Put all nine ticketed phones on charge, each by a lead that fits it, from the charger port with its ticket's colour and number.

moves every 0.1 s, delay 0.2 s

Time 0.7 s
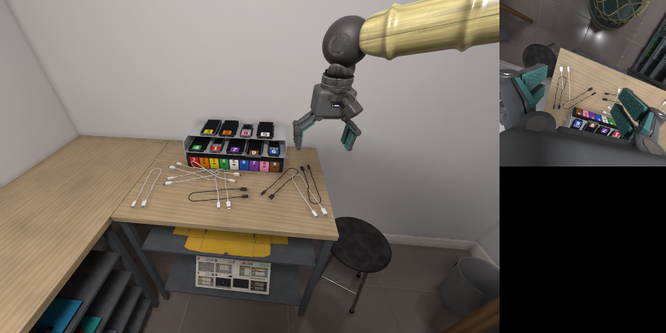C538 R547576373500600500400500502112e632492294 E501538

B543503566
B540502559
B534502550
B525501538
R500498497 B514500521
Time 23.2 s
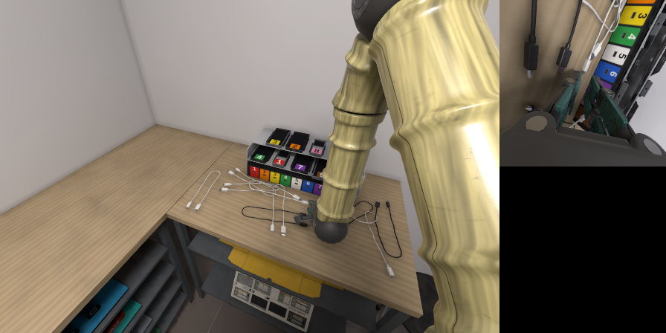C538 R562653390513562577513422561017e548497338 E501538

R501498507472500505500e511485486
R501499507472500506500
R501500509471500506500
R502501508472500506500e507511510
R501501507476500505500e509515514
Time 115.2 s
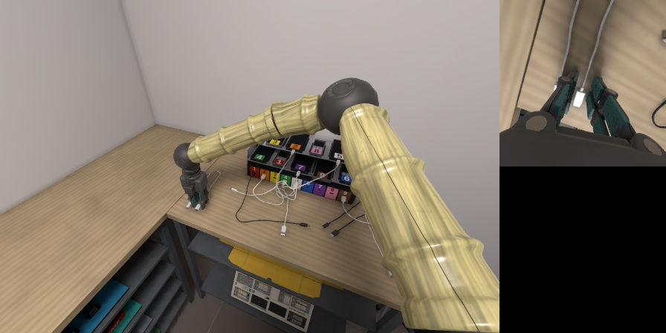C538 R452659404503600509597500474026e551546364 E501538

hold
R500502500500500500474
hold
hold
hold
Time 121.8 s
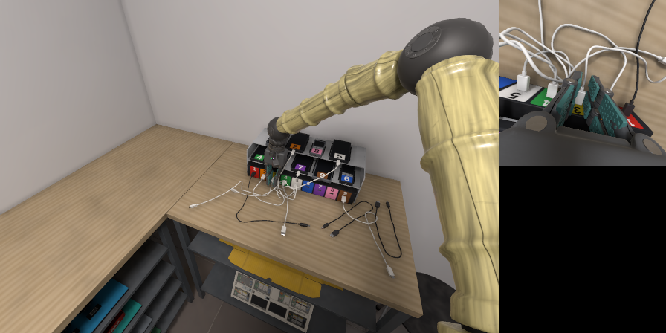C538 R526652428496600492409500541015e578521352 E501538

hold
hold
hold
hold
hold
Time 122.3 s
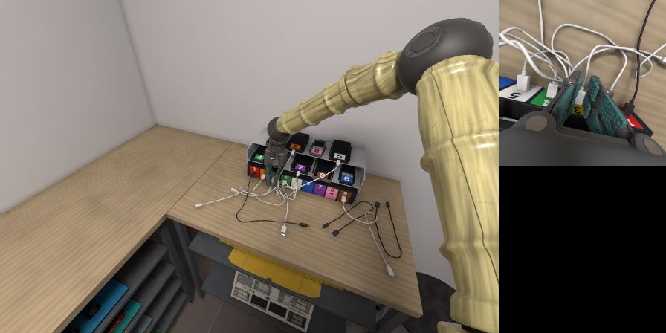C538 R526652428496600492409500541015e578521352 E501538

R500500499499500500510
R500500499499500500507
hold
hold
R499498500
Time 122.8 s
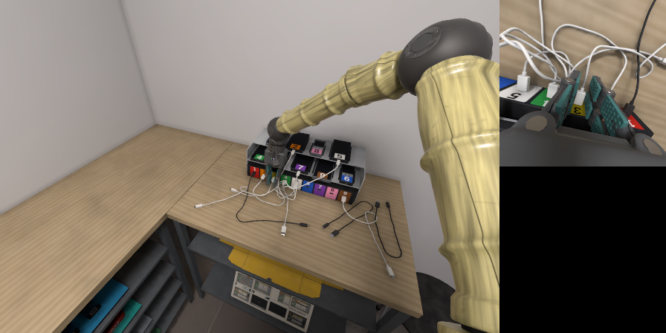C538 R526652428496600491409500540022e578522352 E501538

R498487497
R496471493e504482489
R488458489501496500500e503475485
R479452487501491500500e498473484
R472454486500482499500e494478487
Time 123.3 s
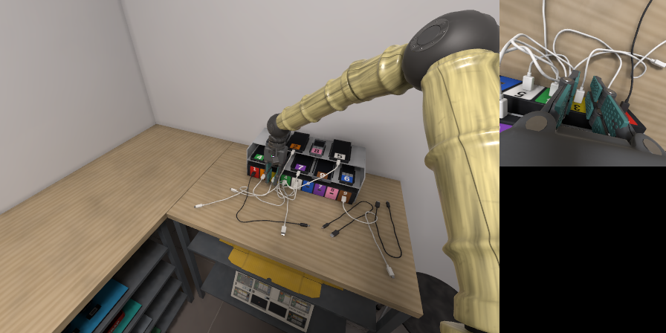C538 R525644426496600491408500540022e579514348 E501538

R466459485499473500500
R462468483499465500500
R458478482500460500500
R453488481500457500500e485504506
R451495482500456500500e483509509
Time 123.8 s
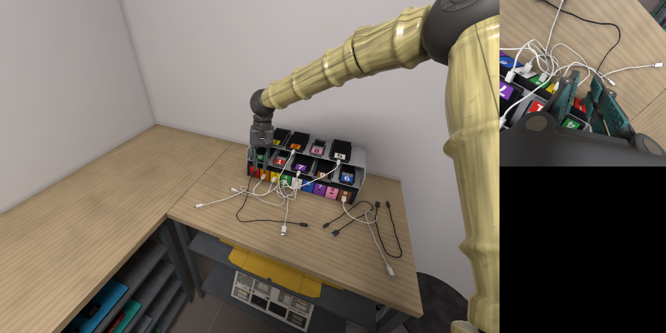C538 R507622417501600491400500493022e574506343 E501538

R451499483500456500500e480511510
R451500483500456500500e477511510
R450500483500456501500e476512510
R449501484500456501500e474513510
R450508486500457500500e472518511
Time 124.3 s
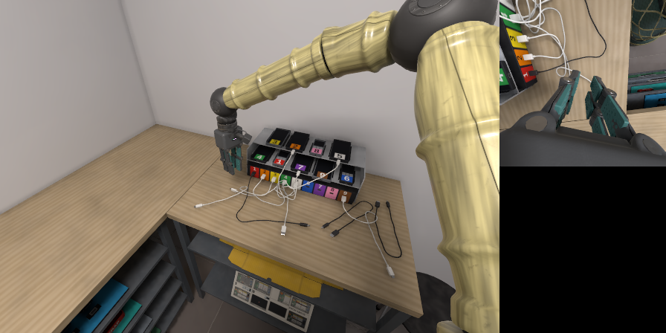C538 R481620408507600495438500421022e563512349 E501538

R452517487500458500500e472522513
R463532491500462501500e477528515
R478546496500468501500e485531515
R491552499500478501500e491532514
R497548501500487501500e494528512
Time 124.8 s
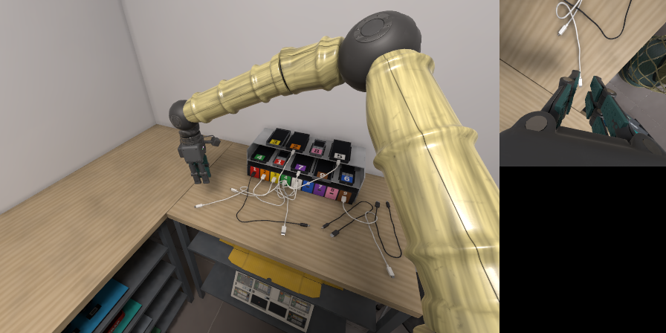C538 R458627402509600500504500400022e551521354 E501538

R500539501501494500500e496522509
R501530500501498500500
R501517499
R500505500
hold
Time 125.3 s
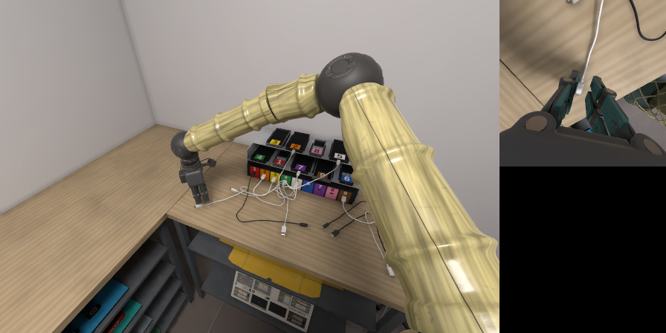C538 R456651402509600502528500404022e547535360 E501538

hold
R501507501
R502514501
R501515501
R500511500
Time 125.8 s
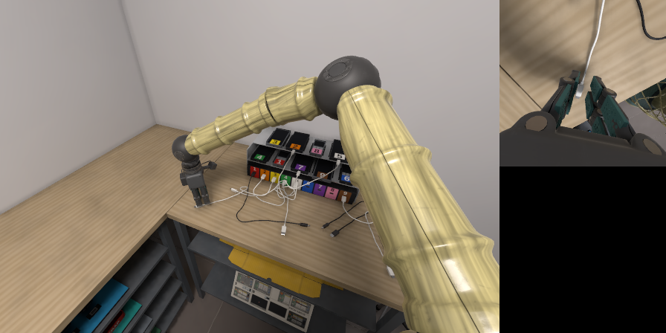C538 R456653402509600503528500404022e546536360 E501538

R500508500
R501505500
hold
hold
R500502500500500500490
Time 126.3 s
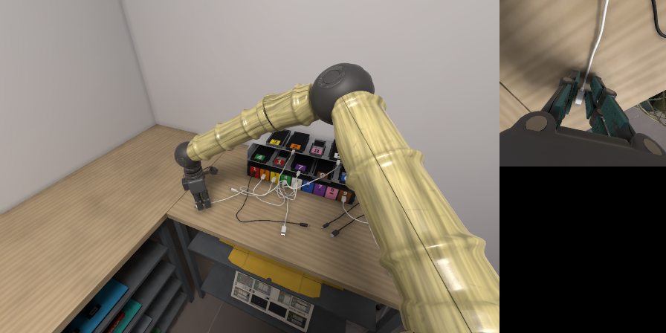C538 R456659403508600503528500404022e545539361 E501538

R500502500500500500490
R500502500500500500490
R500501500500500499488
hold
hold
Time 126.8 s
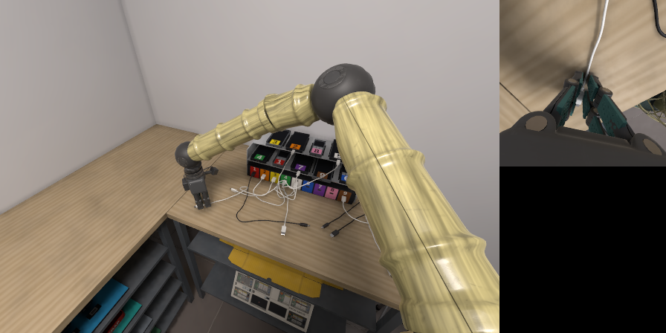C538 R456659403508600502528500404012e545539361 E501538

R501493500
R502477500500500500500e508489497
R511463497500503500500e519478493
R528460493500508500500e530469489
R541462490500516500500e538465486
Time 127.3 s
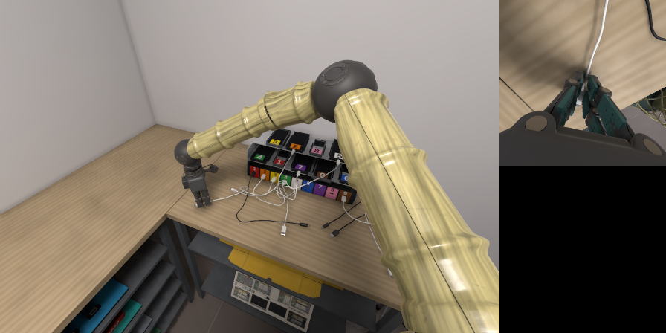C538 R457655403509600502528500404011e547537360 E501538

R547466488499525500500e541464483
R549469486499533500500e538464480
R549470485499540499500e536464476
R548471488499544499500e533466475
R548472496499545500500e531470475
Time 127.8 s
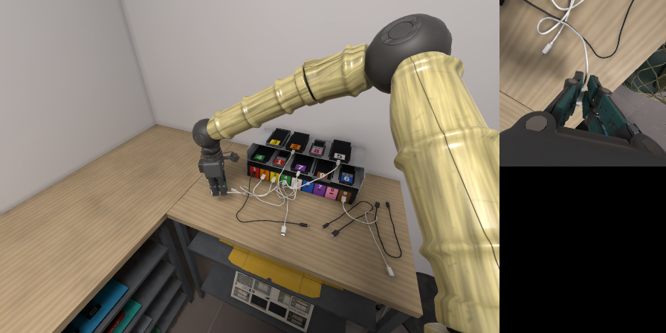C538 R480634396508600499485501401011e569514349 E501538

R544477510499545500500e525477480
R539483524499546499500e515487487
R532489537499545499500e505495495
R524494545499544500500e497502502
R520497549500544500500e491505506
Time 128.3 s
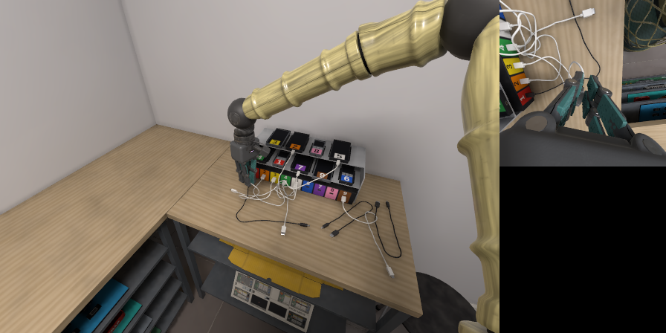C538 R501622399505600493420500439011e580504341 E501538

R519499550501543499500e488508508
R520498552501540499500
R521498552501533500500
R520504548501524500500
R518513541501514500500e495525517
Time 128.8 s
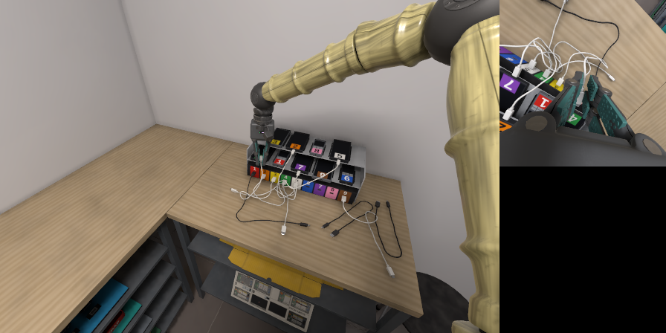C538 R515620428498600491403500523011e575509345 E501538

R514515532501507500500e498525516
R512510526e498520512
R508504517e497513508
R503501507e498506504
Re500501501
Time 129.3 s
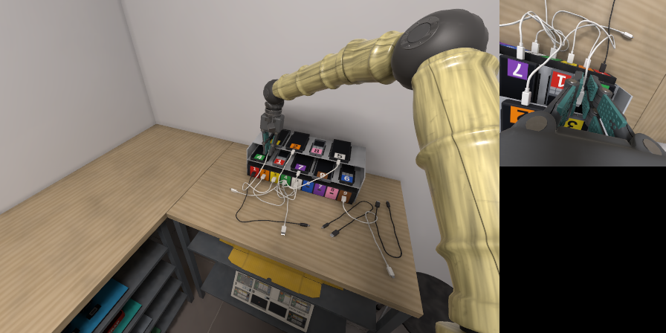C538 R523625446496600492409500542011e574520352 E501538

hold
hold
hold
R499500500
hold
R499500500
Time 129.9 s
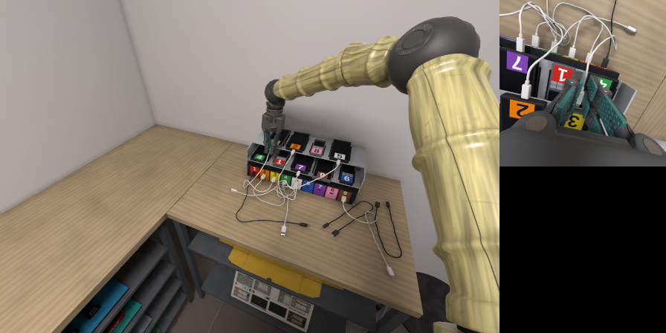C538 R524625448496600492409500541011e574521353 E501538

R499500500
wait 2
R500499501
R501499502
R501500504
R502500505
R502500505
